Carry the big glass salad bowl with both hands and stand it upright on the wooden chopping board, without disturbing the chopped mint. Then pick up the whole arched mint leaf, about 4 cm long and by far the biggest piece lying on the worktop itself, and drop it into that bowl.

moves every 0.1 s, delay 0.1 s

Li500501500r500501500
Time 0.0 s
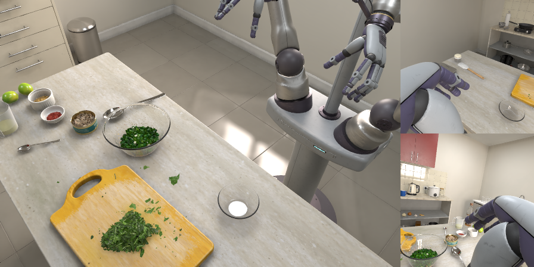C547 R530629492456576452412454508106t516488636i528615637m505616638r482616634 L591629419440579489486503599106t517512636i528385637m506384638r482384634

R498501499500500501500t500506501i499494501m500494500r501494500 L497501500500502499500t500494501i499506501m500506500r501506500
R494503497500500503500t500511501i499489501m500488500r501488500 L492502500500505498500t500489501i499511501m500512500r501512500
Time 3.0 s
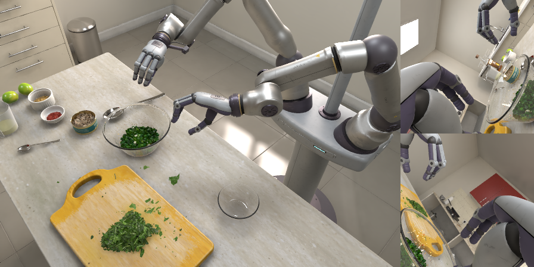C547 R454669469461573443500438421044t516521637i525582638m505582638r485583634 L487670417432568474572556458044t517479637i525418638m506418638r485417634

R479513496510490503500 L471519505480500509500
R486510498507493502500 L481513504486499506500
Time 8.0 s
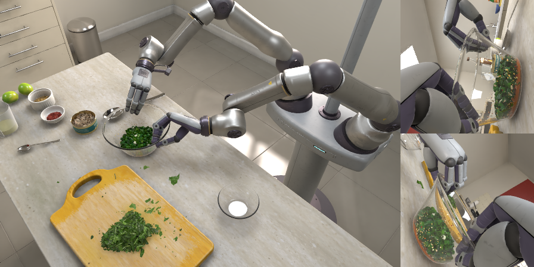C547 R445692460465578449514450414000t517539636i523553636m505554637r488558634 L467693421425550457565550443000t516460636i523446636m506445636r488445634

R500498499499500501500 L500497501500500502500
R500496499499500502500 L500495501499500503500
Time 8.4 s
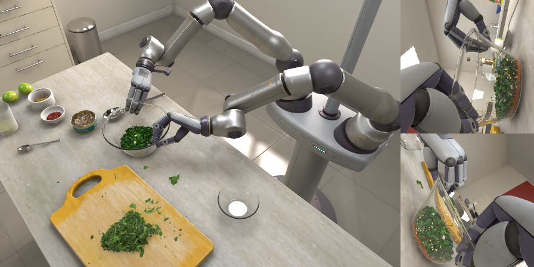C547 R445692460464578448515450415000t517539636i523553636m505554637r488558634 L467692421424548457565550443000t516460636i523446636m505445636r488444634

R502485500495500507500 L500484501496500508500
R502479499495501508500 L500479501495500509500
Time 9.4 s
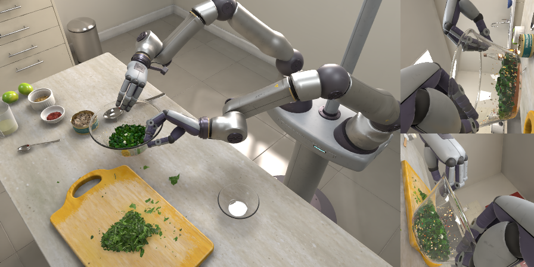C547 R442675443456570444521447418000t517539636i523553636m505554637r488556634 L464675404420537453559554440000t516460636i523446636m505445636r488445634

R495497459 L492496462
R495497459498499500500m500492495 L493497462
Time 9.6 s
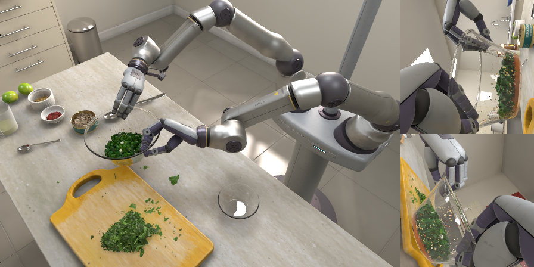C547 R440675434456570444521447418000t517539636i523553636m506554637r488556634 L462675395420537453559554440000t516460636i523446636m506445636r488445634

R495497460 L493496463
R494499460499500501500 L492497464t503473489i499511495m500505497
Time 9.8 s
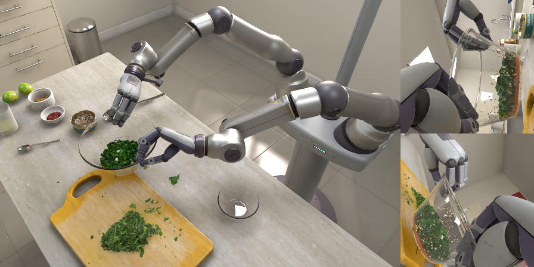C547 R439675425456570443521447418000t517539636i523553636m505554637r488556634 L461675387420537453559554440000t516460636i523446636m506445636r488445634

R495502461 L493501465
R496507466 L494507469
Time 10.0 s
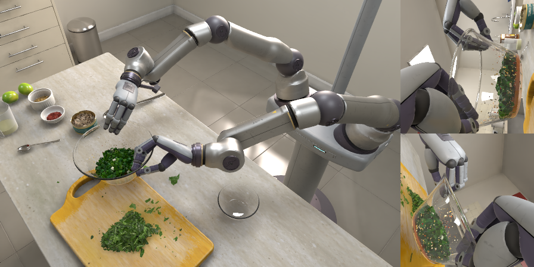C547 R437675417456570443522447418000t517539636i523553636m505554637r488556634 L459675378420537453559553440000t516460636i523446636m505445636r488445634

R497513477 L496513481
R499517488 L497516492
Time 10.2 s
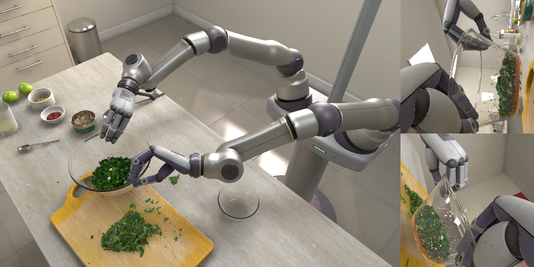C547 R436677410456570443522447418000t517539636i523553636m506554637r488556634 L458678371420537453560553440000t516460636i523446636m505445636r488444634

R500514495 L498513499
R501508497 L499507501
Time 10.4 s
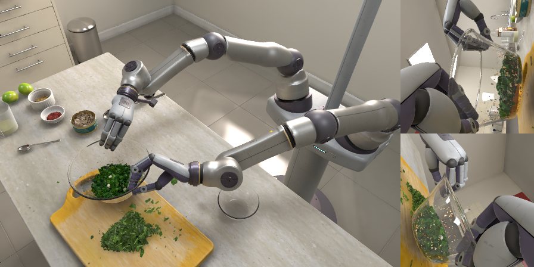C547 R435681407456569443522446418000t517539636i523553636m505554637r488556634 L458682369420537453559553440000t516460636i523446636m505445636r488444634

R501502499 L499501502
R501500499
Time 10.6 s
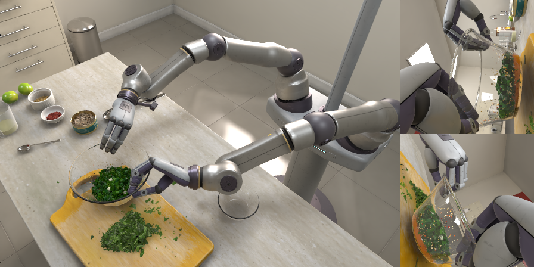C547 R435684407456569443522446418000t517539636i523553636m505554637r488556634 L458684368420537453559553440000t516460636i523446636m505445636r488444634

hold
hold
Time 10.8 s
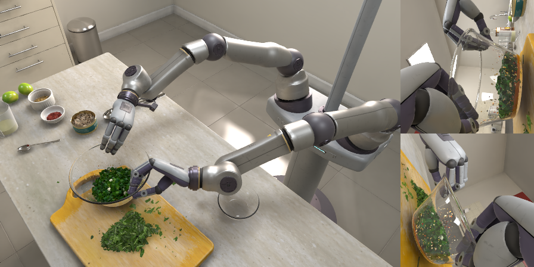C547 R435684407456569443522446418000t517539636i523553636m506554637r488556634 L458685368420537453559553440000t516460636i523446636m505445636r488444634

R501499498 L499498502
R501501498 L499500502
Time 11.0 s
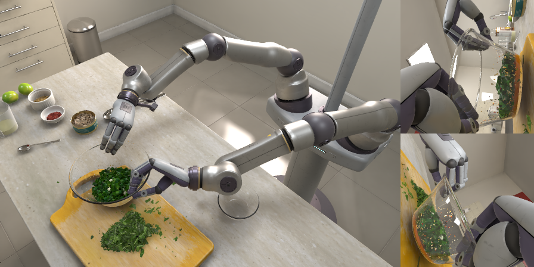C547 R435684407456569443522446418000t517539636i523553636m506554637r488556634 L458685368420537453559553440000t516460636i523446636m506445636r488444634

R501503498 L499502502
R501503498 L499502502
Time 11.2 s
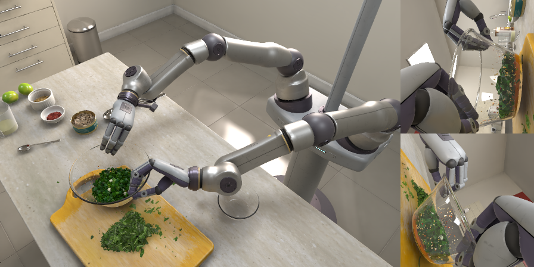C547 R435685407456569443522446418000t517539636i523553636m505554637r488556634 L457685368420537453559554440000t516460636i523446636m505445636r488444634

R501504498 L499502502t502473489i499510495m500506496
R502504499 L500502502
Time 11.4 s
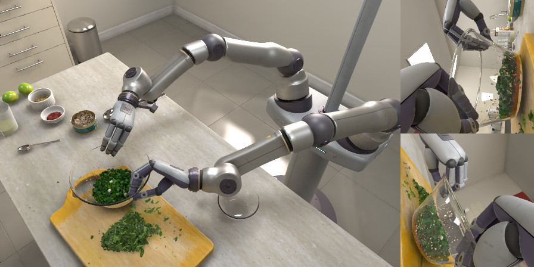C547 R435686407456569443522446418000t517539636i523553636m506554637r488556634 L457687368420537453559554440000t516460636i523446636m506445636r488444634

R501504499 L500503502
R501505498 L499503502
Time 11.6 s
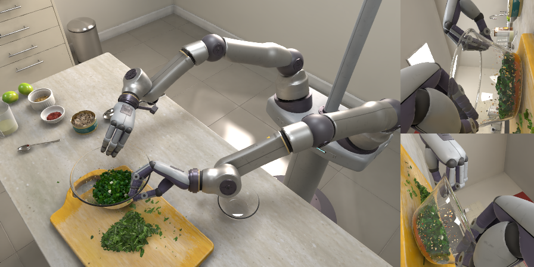C547 R435687407456569443522446419000t517539636i523553636m506554637r488556634 L458688368419536453559554440000t516460636i523446636m505445636r488444634

R501507498 L499505502
R500500499 L499499501
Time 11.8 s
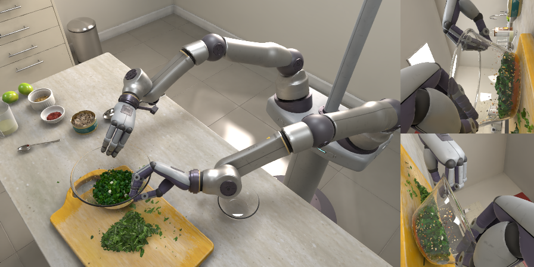C547 R435687407456569442522446419000t517540636i523554636m505554637r488557634 L458688368419536453559554440000t516460636i523446636m505445636r488445634

L499499501
hold
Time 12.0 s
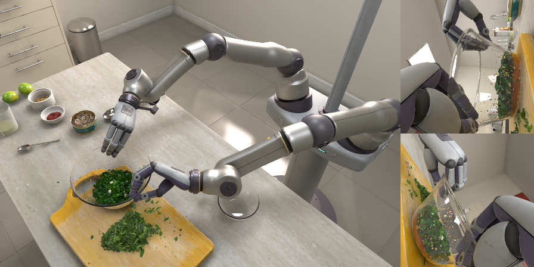C547 R435687407456569443522446419000t517540636i523554636m506554637r488557634 L458688368419536453559554440000t516460636i523446636m505445636r488444634

hold
hold
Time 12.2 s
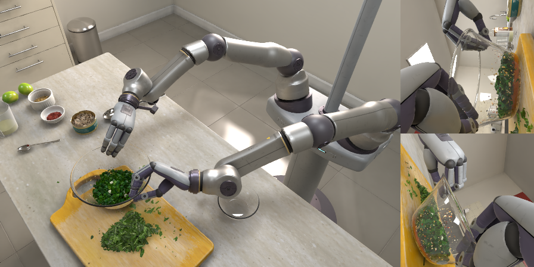C547 R435687407456569443522446419000t517540636i523554636m506554637r488557634 L458688368419536453559554440000t516460636i523446636m505445636r488444634

hold
R501501498 L499500503
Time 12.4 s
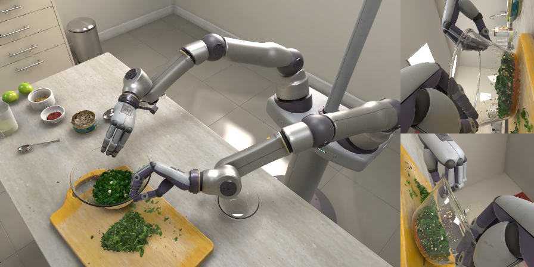C547 R435687407456569443522446419000t517540636i523554636m505554637r488557634 L458688368419536453559554440000t516460636i523446636m505445636r488444634

R501502498
hold
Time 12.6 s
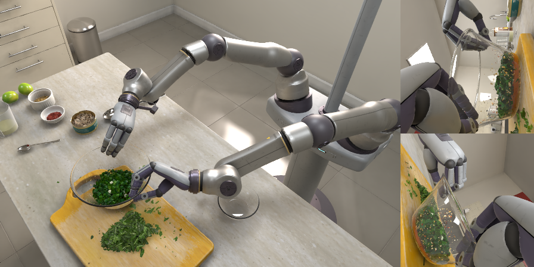C547 R435687407456569443522446419000t517540636i523554636m506554637r488557634 L458688368419536453559554440000t516460636i523446636m506445636r488444634

L499501502
Rm500491494r500496498
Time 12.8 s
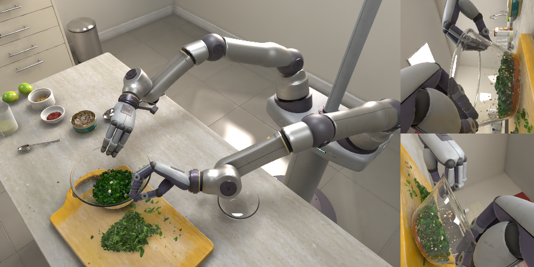C547 R435687407456569443522446419000t517540636i523554636m505554637r488557634 L458688369419536453559554440000t516460636i523446636m505445636r488444634

hold
Rt503525490m500491495 Lt503476491i499510496
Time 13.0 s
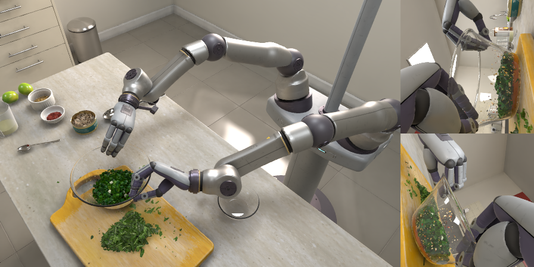C547 R435687407456569443522446419000t517540636i523554636m505554637r488557634 L458688369419536453559554440000t516460636i523446636m505445636r488444634

Rt501513496i500495498m500496498r500498499 Lt501488496i500505498m500503498r500503499
Rt500499500i500501500m500500501r500500501 Lt500501500i500500499m500499500r500499500
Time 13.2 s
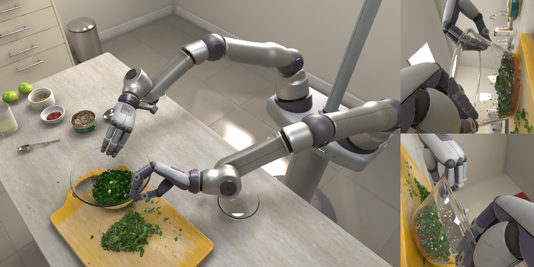C547 R435687407456569443522446419000t517540636i523554636m505554637r488557634 L458688369419536453559554440000t516460636i523446636m506445636r488444634

Rm500501500r500501500 L499501502i500499500
Rt500499500i500502500m500502500r500502500 Lt500501500i500498500m500498500r500498500
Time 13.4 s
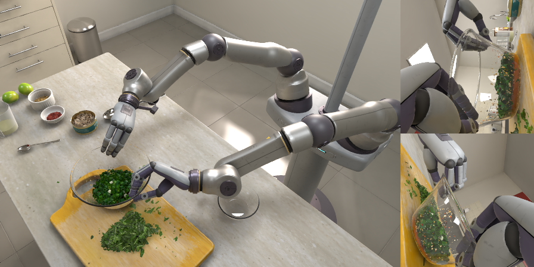C547 R435687407456569443522446419000t516538637i523554636m505555637r488557634 L458688369419536453559554440000t516461636i523445636m506444636r488444634

Rt501499499i500502500m500503499r500503499 Lt500501499i500498500m500497500r500497500
Rt501498500i500504500m500504500r500504500 Lt501502499i500496500m500496500r500496500
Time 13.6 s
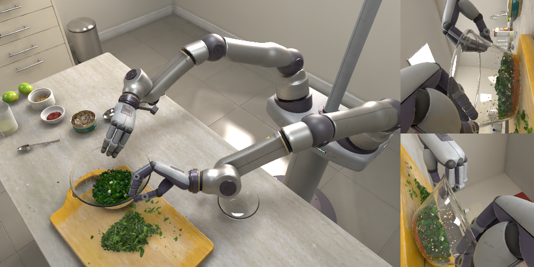C547 R435687407456569443522446419002t516537637i523555636m505556637r488558634 L457688369419536453559554440003t515463637i523444636m505443636r488443634

Rt501492500i501512501m500511500r499507499 Lt501508500i501485501m500488501r499486500
Rt501486500i502517501m500517501r499511500 Lt501513500i501485500m500484501r498481500
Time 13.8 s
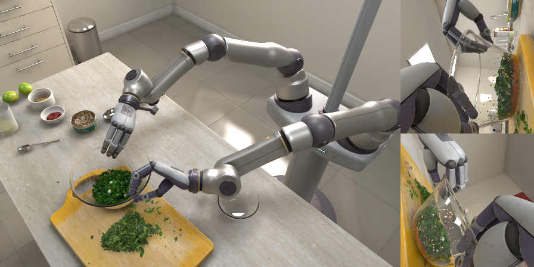C547 R435687407456569442522446419005t516535636i523557636m506558637r487560634 L457688369419536453559554440006t515464636i523442636m506441636r488441634

Rt500490500i501515501m500515501 Lt501509501i501485501r499486499
Rt500497500r499510500 Lt500503501i501493501m500493501
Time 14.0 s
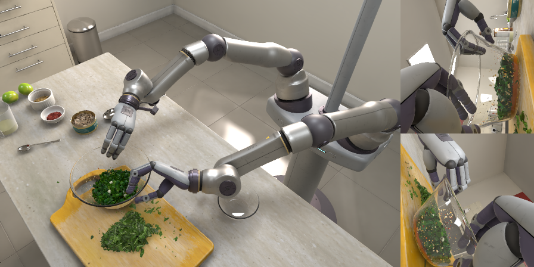C547 R436687407456569442522446419021t517529637i524567637m506567637r487566633 L457688369419536453559554440022t516470636i524431637m506432637r486430634

Rt500503500
Lt500498500
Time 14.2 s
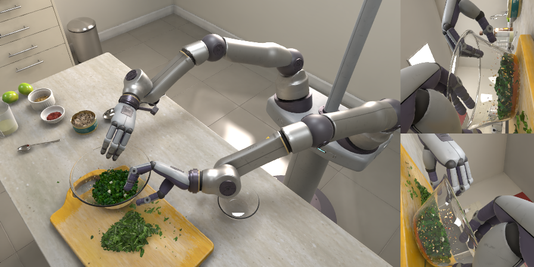C547 R435687407456569442522446419034t517524637i525574638m505575638r486572634 L457688369419536453559554440033t516474637i525425638m506425637r486424634

R500497502 L501497499
R500493504 L504493498
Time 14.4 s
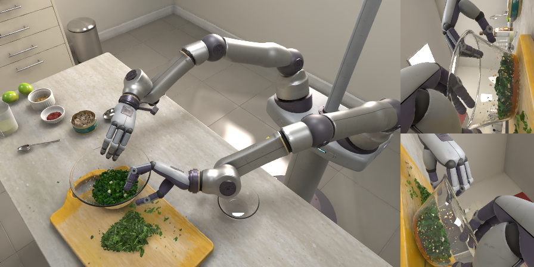C547 R435687407456569442522446419032t517527637i525575638m506576638r486576634 L457688369419536453559554440032t516473637i525424638m506425638r486423633

R501485509 L509485498
R503476514 L514477497
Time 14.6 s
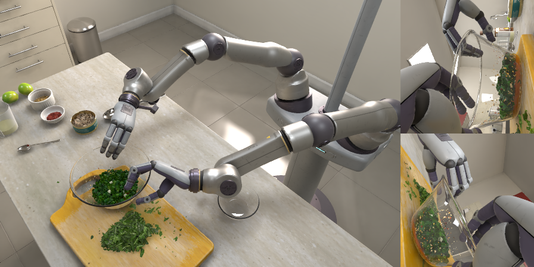C547 R435686407456569442522446419031t517527637i525575638m505576638r486576633 L458687369419536453559554440032t516473637i525424638m506425638r486423633

R508469519 L520470498
R513466522 L525466500
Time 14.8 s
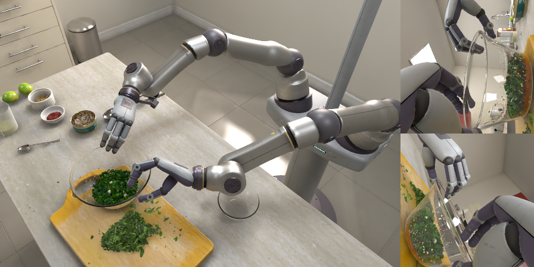C547 R436681410456569442522446419031t517527637i525575638m505576638r486576633 L461682368419535453558554440032t516473637i525424638m505425638r486423633

R517465523 L528465504
R519468521 L528467506
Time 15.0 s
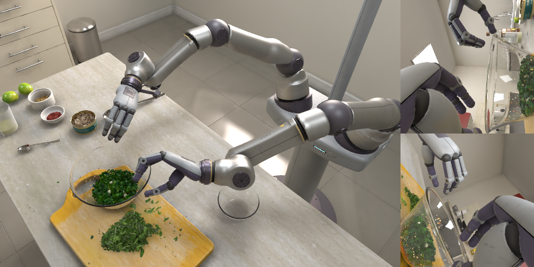C547 R439673415456569442522446419031t517527637i525575638m506576638r486576633 L466675368419535453558554440032t516473637i525424638m506425638r486423633

R518475516 L523474506
R513484511 L516483505
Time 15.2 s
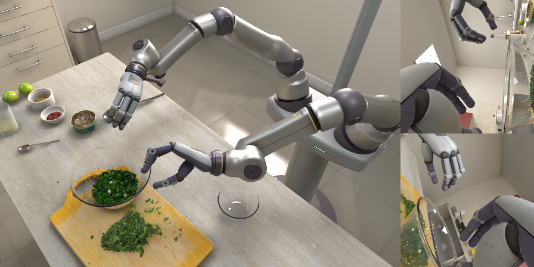C547 R443666420456569442522446419031t517527637i525575638m506576638r486576633 L473667369419535453558554440032t516473637i525424638m505425638r486423633

R507492506 L508492503
R503497502
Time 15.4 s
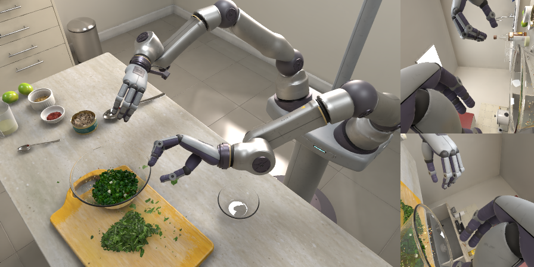C547 R446662423456569442522446419031t517527637i525575638m505576638r486576633 L477663371419535453558554440032t516473637i525424638m505425638r486423633

hold
hold
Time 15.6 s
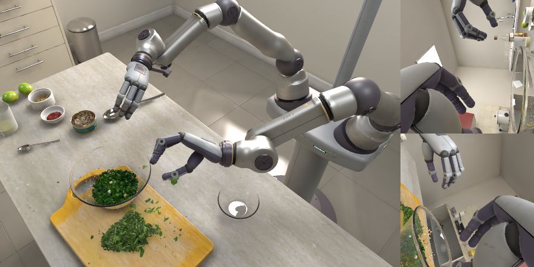C547 R447661423456569442522446419031t517527637i525575638m506576638r486576633 L477662371419535453559554440032t516473637i525424638m506425638r486423633

L500500500
Rt499498501i500503501m500499499
Rt499489502i501513503m500491496r500495498
Rt500477502i502523503m500475483r502481491
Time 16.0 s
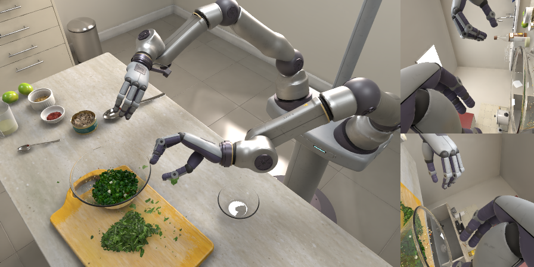C547 R447662423456569442522446419032t517527637i525576638m506575638r486576633 L477662371419536453559554440032t516473637i525424638m505425638r486423633

Rt501472500i503532499m500469472r503465475
Rt501473498i502523498m500475473r502466465
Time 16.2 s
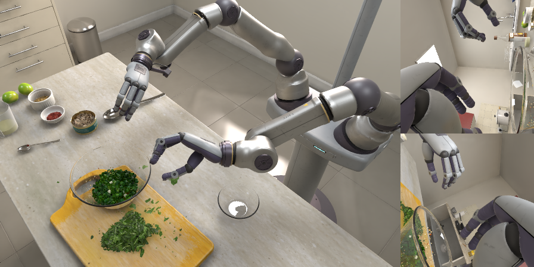C547 R447662423456569442522446419043t516516639i526588641m506564632r487569631 L477662371419536453559554440032t516473637i525424638m506425638r486423633

Rt500481497i501516497m500487483r501477471
Rm500493490
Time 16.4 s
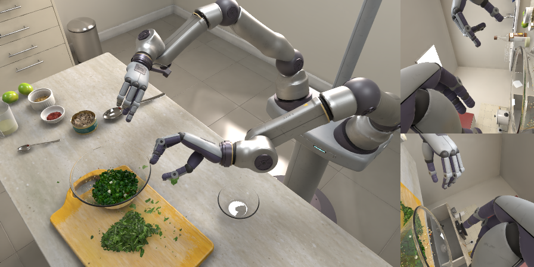C547 R447662423456569442522446419061t517498638i528608639m505544612r489542610 L477662371419536453559554440032t516473637i525424638m505425638r486423633

Rm500496492r500495490
Rt500501500i500499500r500497493
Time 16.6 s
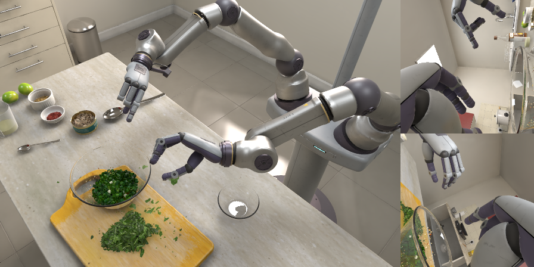C547 R447662423456569442522446419071t517489636i528613638m505539605r489533596 L477662371419536453559554440032t516473637i525424638m506425638r486423633

R501500499500501499500t500506501i499494501 L503499499
R502500497501503497500t500511501i499488501 L508498497
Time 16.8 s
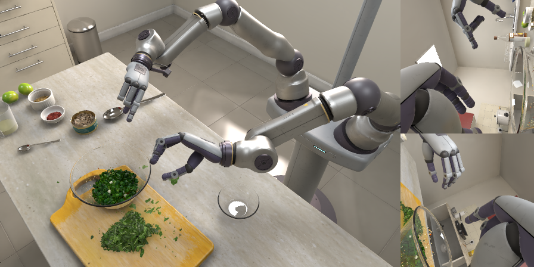C547 R447662423456569442522446419071t516488636i528614638m505537601r489532592 L477662371419536453559554440032t516473637i525424638m505425638r486423633

R504501495502507493500t500514501i499488500r500500499 L517497495
R506503492503512490500t500512500i499490500 L528495493500501499500
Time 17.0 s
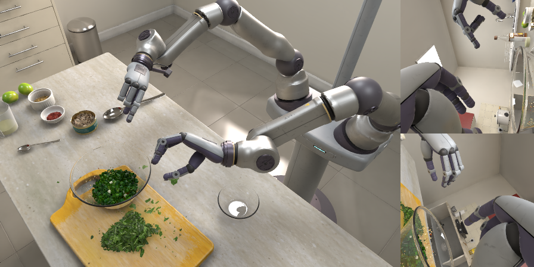C547 R447662423456570443520446418065t517492637i528610638m505536599r489531589 L478662371419535453559554440032t516473637i525424638m506425638r486423633

R509504490504517487500t500509498i499490496 L538493491501501499500
R512505490504520486500t500509491i499489488 L544493490501501499500
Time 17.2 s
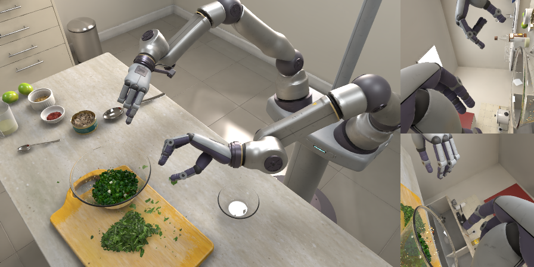C547 R449663421457575449508447416048t517503637i527600638m506536599r489531588 L485661369419536454558554439032t516473637i525424638m505425638r486423633

R514507491505521486500t500513482i499488480 L547493491501501499500
R514507492505521487500t500512482i499490480 L551493490501501499500
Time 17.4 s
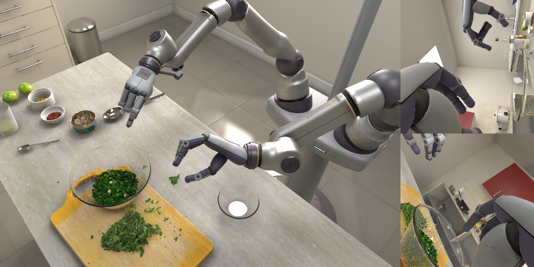C547 R451664419458581458489450414039t517509634i526592634m506536599r489531588 L494660367419536454558554439032t516473637i525424638m505425638r486423633

R509502492502517491500t501507494i500497498m500500499 L543494491
R509502493501514494500t500505500i499492496m500499496r500499496 L534495493
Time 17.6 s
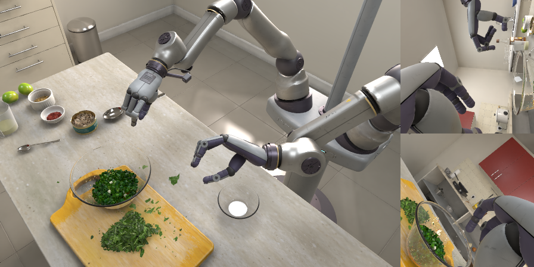C547 R454666418461586467470455416025t517519621i526585620m506536599r489531588 L506658365419537455558554439032t516473637i525424638m506425638r486423633

R508504495502513494500t500500498i500499498m500500499r500500499 L527496494
R508503495502513494500t500503497i500495495m500499498r500500498 L526496494
